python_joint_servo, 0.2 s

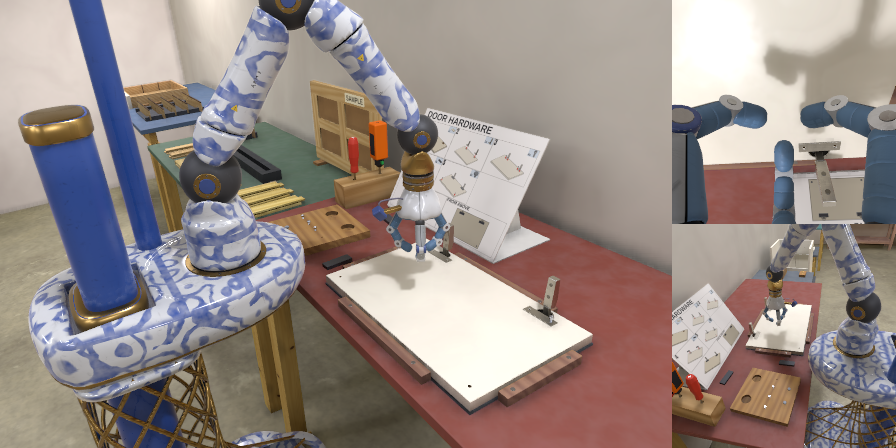R joints 25 25 0 121 0 34 -81, 413 -164 86, 1 0 -100, 56 83 0, 32, tips 0 -24 132, 21 12 133, -21 12 132. Torso joints 586. Base. Camera -160 -903 610, 42 80 -43, 87 -49 -8
arm.servo_j([0.433, 0.441, -0.004, 2.107, 0.005, 0.587, -1.416])
arm.gripper.move(0.032)
arm.move_thumb(0.000, -0.024, 0.132)
arm.move_index(0.021, 0.012, 0.133)
arm.move_middle(-0.021, 0.012, 0.132)
torso.move(0.586)
base.move(0.000, 0.000, 0.000)

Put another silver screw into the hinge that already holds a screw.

arm.servo_j([0.338, 0.398, 0.015, 2.209, 0.005, 0.532, -1.316])
arm.move_index(0.021, 0.011, 0.133)
arm.move_middle(-0.020, 0.011, 0.133)
